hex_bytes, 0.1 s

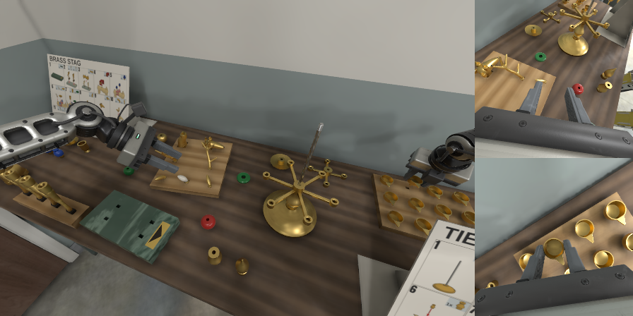R 545 465 372, 23 93 29, 78 0 -62, 35. L -167 373 359, 75 66 4, 5 0 -100, 42. Base. Head 8 45. Camera 531, 0 71 71, 100 0 0

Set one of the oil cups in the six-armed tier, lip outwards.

7D77AD705850804740C5A8008008008008008009F2800800800800800
